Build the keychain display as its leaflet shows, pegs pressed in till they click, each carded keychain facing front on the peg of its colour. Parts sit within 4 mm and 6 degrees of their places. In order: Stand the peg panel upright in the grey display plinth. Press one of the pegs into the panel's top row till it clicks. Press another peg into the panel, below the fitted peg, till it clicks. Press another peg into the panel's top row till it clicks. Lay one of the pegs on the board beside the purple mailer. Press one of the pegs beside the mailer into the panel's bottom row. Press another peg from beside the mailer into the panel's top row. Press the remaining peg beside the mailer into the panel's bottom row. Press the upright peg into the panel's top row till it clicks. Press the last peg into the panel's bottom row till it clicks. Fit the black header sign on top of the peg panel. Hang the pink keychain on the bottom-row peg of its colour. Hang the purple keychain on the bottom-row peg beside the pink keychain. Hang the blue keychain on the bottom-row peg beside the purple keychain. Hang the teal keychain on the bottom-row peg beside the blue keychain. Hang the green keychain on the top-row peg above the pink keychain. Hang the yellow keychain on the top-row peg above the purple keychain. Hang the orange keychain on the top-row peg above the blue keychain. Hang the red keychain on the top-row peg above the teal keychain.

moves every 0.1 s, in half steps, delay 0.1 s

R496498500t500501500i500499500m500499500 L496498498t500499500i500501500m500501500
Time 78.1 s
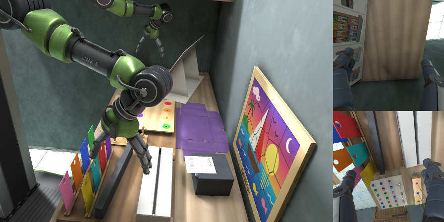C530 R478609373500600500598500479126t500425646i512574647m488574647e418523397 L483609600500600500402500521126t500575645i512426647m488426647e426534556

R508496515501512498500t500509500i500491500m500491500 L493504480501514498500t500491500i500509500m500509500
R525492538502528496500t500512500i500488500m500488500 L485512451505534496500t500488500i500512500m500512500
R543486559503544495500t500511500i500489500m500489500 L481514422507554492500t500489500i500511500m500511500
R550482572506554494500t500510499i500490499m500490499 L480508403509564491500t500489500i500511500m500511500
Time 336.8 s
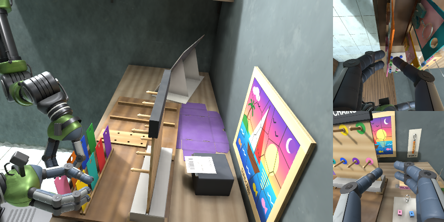C530 R464601342599509511511500401022t500480645i512519647m488519646e359618384 L440624374506586449598487489015t500516645i512485647m488485647e367609466

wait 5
L499498502
hold
hold
L497502501500498496500t500495500i500505500m500505500
L497502501499496493500
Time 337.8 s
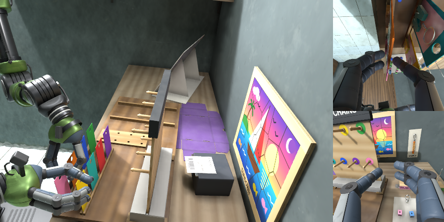C530 R464601342599509511511500401022t500480645i512519647m488519646e359618384 L441626374506586449598487489015t500516645i512485647m488485647e367610466

Lt500495500i500505500m500505500
Lt500495500i500506500m500505500
Lt500495500i500505500m500505500
L499498502498498499500t500495500i500506500m500505500
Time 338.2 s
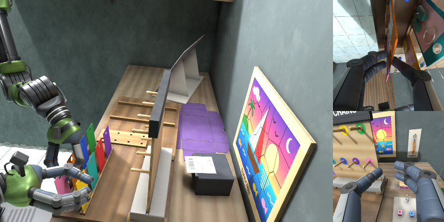C530 R464601342599509511511500401022t500480645i512519647m488519646e359618384 L440626374509585449598484491004t500511645i512490647m488490647e366610467

L499490502t500499499i500502499m500501499
L501476503t500496497i500504497m500502498
L500442500500500500500t500495497m500503498
L501406498i500505498
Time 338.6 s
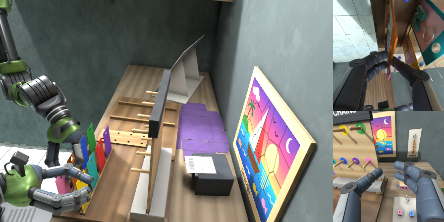C530 R464601342599509511511500401022t500480645i512519647m488519646e359618384 L441625374510585448598483491000t500509645i512493647m488493646e366610467

L503372495501498503500i500504499m500504499
L509354491500494504500
L536360492498490504500
L568386496498486504500
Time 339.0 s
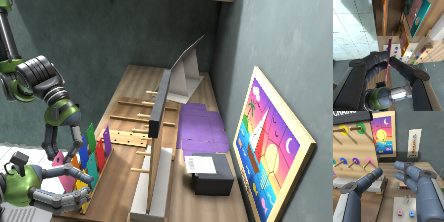C530 R464601342599509511511500401022t500480645i512519647m488519646e359618384 L442609373510585449598484493000t500508645i512493646m488493646e371606461

L602444500497482501500
L622504502499480502500
L626560502501480503500
L622588505500482504500
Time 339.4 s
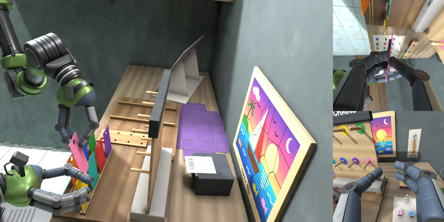C530 R464601342599509511511500401022t500480645i512519647m488519646e359618384 L455596372513585449599486501000t500508645i512493646m488493646e381598454

L615594505500484504500
L606586505501488503500
L588558502502492501500
L565532501
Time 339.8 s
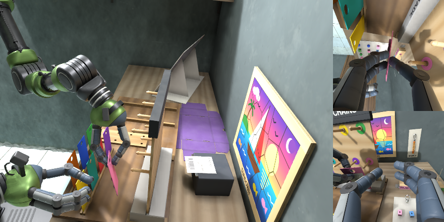C530 R464601342599509511511500401022t500480645i512519647m488519646e359618384 L474610372514586451599489510000t500508645i512493646m488493646e388593453

L537512499
hold
hold
L499496502
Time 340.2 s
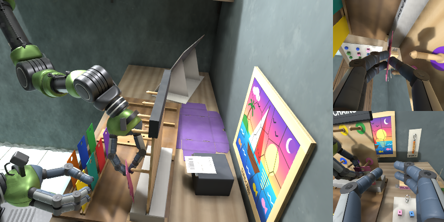C530 R464601342599509511511500401022t500480645i512519647m488519646e359618384 L483614372515586452599489511000t500508645i512493646m488493646e393589452

hold
hold
L502498505498500499500
L505500507
L508500507496502500500
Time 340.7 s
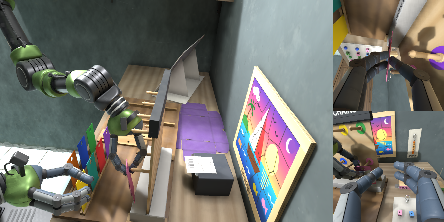C530 R464601342599509511511500401022t500480645i512519647m488519646e359618384 L483614372515586451599489512000t500508645i512493646m488493646e393589452

L508498502
L509498500
L511498501501498498500
L511498501502494496500
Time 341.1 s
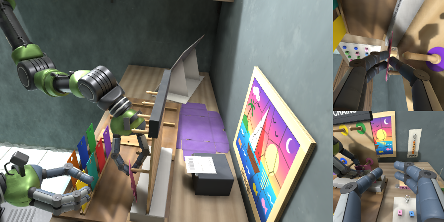C530 R464601342599509511511500401022t500480645i512519647m488519646e359618384 L485614373515585450599489511000t500508645i512493646m488493646e394589453

L508496502501490494500
L506498501502486492500
L504498502500486491500
L502498501501490494500
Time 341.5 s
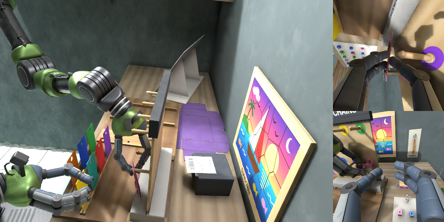C530 R464601342599509511511500401022t500480645i512519647m488519646e359618384 L487614373519585451598487515000t500508645i512493646m488493646e394588452

L499498502500494496500
L499498502
hold
hold
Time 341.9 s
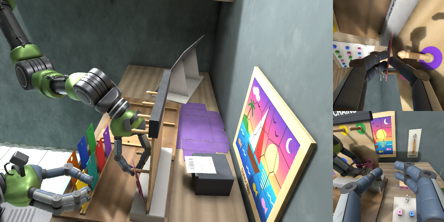C530 R464601342599509511511500401022t500480645i512519647m488519646e359618384 L487614373524585453597484520000t500508645i512493646m488493646e393588451

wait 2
L495498502t500497499i500503499
L493500501t500499500i500501500m500501500
L492500502t500501500i500499500m500499500
L493500505t500502500i500498500m500498500
L495498513t500503500i500496500m500496500
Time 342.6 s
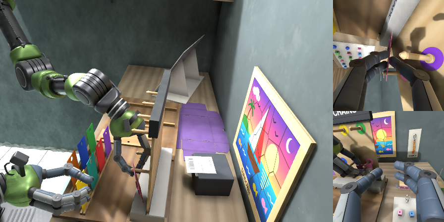C530 R464601342599509511511500401022t500480645i512519647m488519646e359618384 L487615373524585453597484520000t500509645i512493647m488492647e393589451

L494494520t500504500i500495500m500495500
L493486526t500505500i500494500m500494500
L486478531t500505500i500495500m500495500
L472460539
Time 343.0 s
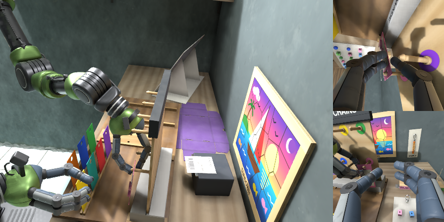C530 R464601342599509511511500401022t500480645i512519647m488519646e359618384 L486614375524585453597484520008t500513645i512488647m488488647e392590453

L454446552502502501500
L431448577501508503500
L415462599501516507500
L409484622501524510500
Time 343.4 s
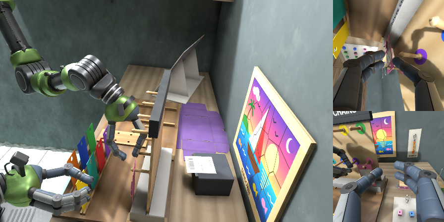C530 R464601342599509511511500401022t500480645i512519647m488519646e359618384 L481607382524585453597484519015t500516645i512485647m488485647e389595457

L414498638501528512500
L421508646501530514500
L429516648500532516500
L442532646501532514500
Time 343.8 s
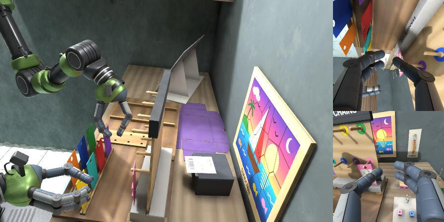C530 R464601342599509511511500401022t500480645i512519647m488519646e359618384 L467606402513586451599489506015t500516645i512485647m488485647e382605470

L456546637500530513500
L471540600500522509500
L485524558
hold
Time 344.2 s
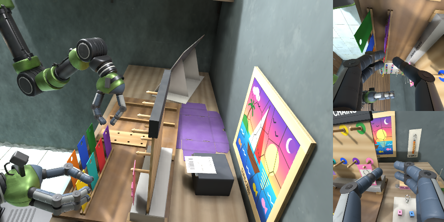C530 R464601342599509511511500401022t500480645i512519647m488519646e359618384 L460612424498586450599496490015t500516645i512485647m488485647e376610482

hold
hold
hold
hold
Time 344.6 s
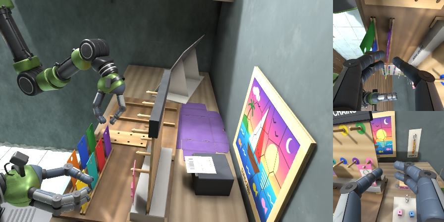C530 R464601342599509511511500401022t500480645i512519647m488519646e359618384 L459613426496586450599497488015t500516645i512485647m488485647e375611483

hold
L498500504
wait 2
L495518502501498498500
L494538499499498497500
L494560499499498497500
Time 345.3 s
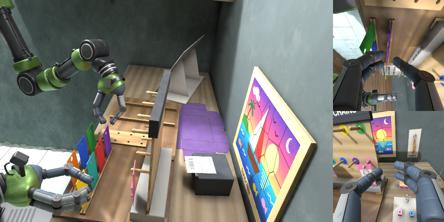C530 R464601342599509511511500401022t500480645i512519647m488519646e359618384 L459614426497587450599497488015t500516645i512485647m488485647e375611483

L498566499
L502558501
L502542501
L501524503
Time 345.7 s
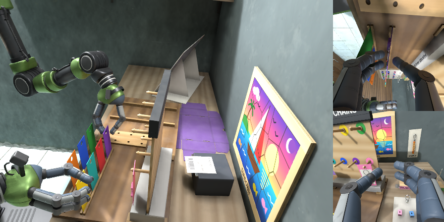C530 R464601342599509511511500401022t500480645i512519647m488519646e359618384 L459624426498586450599496489015t500516645i512485647m488485647e370613485

hold
hold
hold
hold
L497500501t500496501i500505500m500505500
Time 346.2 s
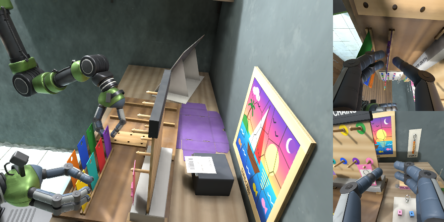C530 R464601342599509511511500401022t500480645i512519647m488519646e359618384 L459626426498586450599496489015t500516645i512485647m488485647e369613485

L497502501501500498500
Lt500496500i500505500m500505500
Lt500494500i500506500m500505500
Lt500494500i500505500m500505500
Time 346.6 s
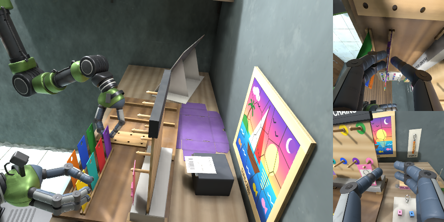C530 R464601342599509511511500401022t500480645i512519647m488519646e359618384 L459627426498587450599495489006t500513646i512489647m488489647e369613485

L498496499t500495500i500506500m500505500
L500488500t500498499i500502499m500502499
L504476502t500495497i500504498m500504498
L512448507501496498500t500494497
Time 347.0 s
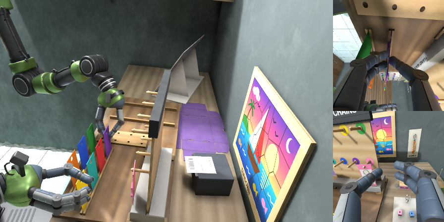C530 R464601342599509511511500401022t500480645i512519647m488519646e359618384 L459626426499587450599495489000t500509646i512493647m488493647e369613485

L522426505502494496500i500505498m500504498
L537422470503488495500
L544438426501482494500
L542458384501480494500
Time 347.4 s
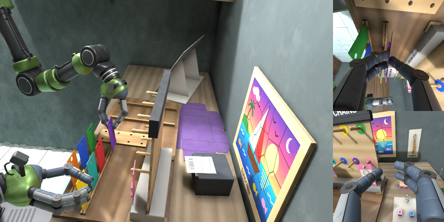C530 R464601342599509511511500401022t500480645i512519647m488519646e359618384 L463616424502587451600494493000t500508645i512493647m488493646e374611483

L538470362499480493500
L535480351499480493500
L539488355498482492500
L558506384497482494500
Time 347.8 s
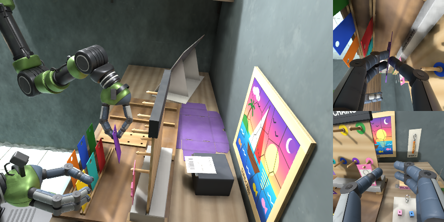C530 R464601342599509511511500401022t500480645i512519647m488519646e359618384 L470612403510587452599491504000t500508645i512493647m488493646e382605472

L575520420496486495500
L576520457496490498500
L562512481
L537504495
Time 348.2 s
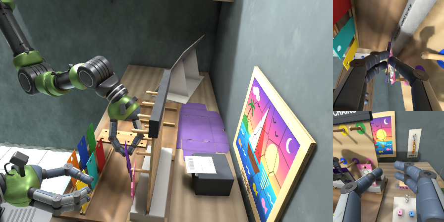C530 R464601342599509511511500401022t500480645i512519647m488519646e359618384 L481614389515586452599489511000t500508645i512493647m488493646e388598462

hold
hold
L498498504
hold
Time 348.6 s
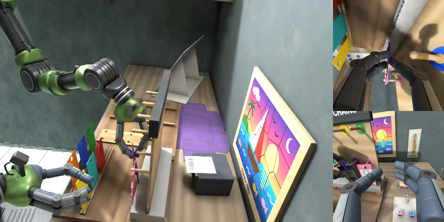C530 R464601342599509511511500401022t500480645i512519647m488519646e359618384 L485614389516586451599489512000t500508645i512493647m488493646e391596461

hold
L506500501502498501500
L512500499504496502500
L516500500
L513498500
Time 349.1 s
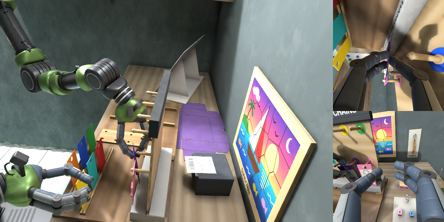C530 R464601342599509511511500401022t500480645i512519647m488519646e359618384 L486615389516586452599489512000t500508645i512493647m488493646e392595461

L511500501502494496500
L508498502501490494500
L506498501500486491500
L506498501500486491500
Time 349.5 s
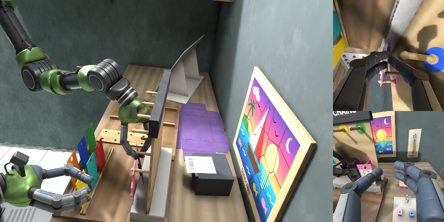C530 R464601342599509511511500401022t500480645i512519647m488519646e359618384 L488615389518587453598488515000t500508645i512493647m488493646e393594460

hold
L502498501500494496500
hold
hold
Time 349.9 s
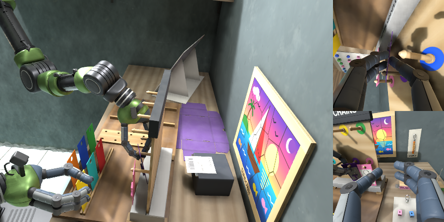C530 R464601342599509511511500401022t500480645i512519647m488519646e359618384 L489615389524586455597485521000t500508645i512493647m488493646e392594459

hold
L495500502t500496498i500504498m500503499
L492500502t500499500i500501500m500501500
Lt500501500i500499500m500499500
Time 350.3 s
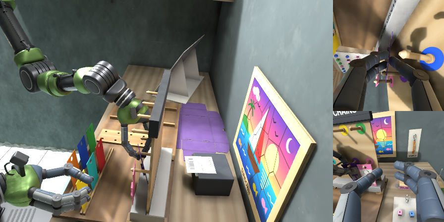C530 R464601342599509511511500401022t500480645i512519647m488519646e359618384 L489615389524586455596484522000t500508645i512493647m488493646e392594459

L493500505t500502500i500498500m500498500
L493498512t500503500i500496500m500497500
L494494520t500504500i500495500m500495500
L491486525t500506500i500493500m500494500
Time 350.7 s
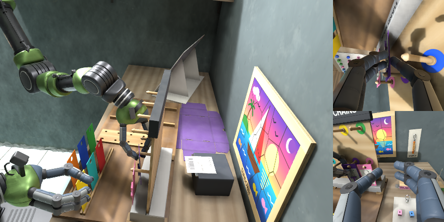C530 R464601342599509511511500401022t500480645i512519647m488519646e359618384 L488615389524586455596484522003t500511645i512491647m488490647e391595460

L486476531
L467456541502502501500
L441442550501504503500
L399444552500514504500t500501500m500499500
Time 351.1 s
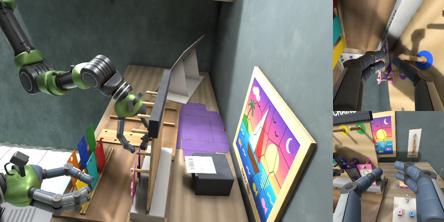C530 R464601342599509511511500401022t500480645i512519647m488519646e359618384 L486611394524586455596484521014t500516645i512485647m488485647e390597462

L365462552499524506500
L340482552498534508500
L331500552497540510500
L339530554499542511500
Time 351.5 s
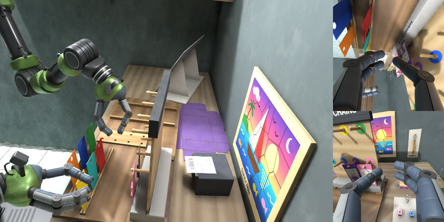C530 R464601342599509511511500401022t500480645i512519647m488519646e359618384 L466605402516586452599487510015t500517646i512485647m488485647e381604468

L359554551499540511500
L400552537499530506500
hold
L477514508499508502500
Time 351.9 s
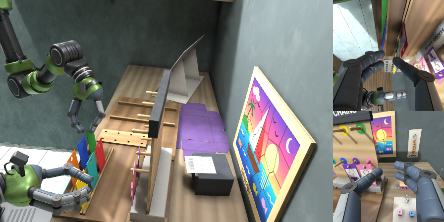C530 R464601342599509511511500401022t500480645i512519647m488519646e359618384 L445612410503586450599491490015t500517646i512484647m488485647e367613479

hold
hold
hold
L496518500
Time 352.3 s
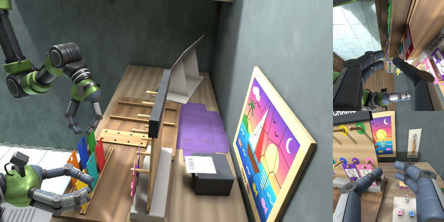C530 R464601342599509511511500401022t500480645i512519647m488519646e359618384 L443613410501586450599492488015t500517646i512484647m488485647e365614480

L494536499501500498500
L496558500
L500564500
L502558501
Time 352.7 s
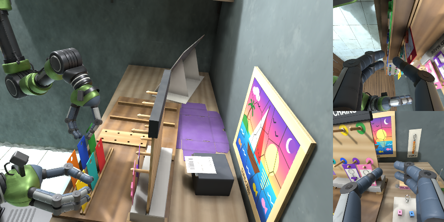C530 R464601342599509511511500401022t500480645i512519647m488519646e359618384 L443619410501587450599491488015t500517646i512484647m488485647e363614482

L502542501
L499526502
hold
hold
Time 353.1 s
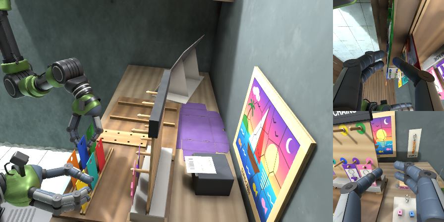C530 R464601342599509511511500401022t500480645i512519647m488519646e359618384 L444626410501587450599491488015t500517646i512484647m488485647e360615483

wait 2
L499500502499498497500t500495500i500505500m500505500
hold
Lt500495500i500505500m500505500
Lt500495500i500506500m500505500
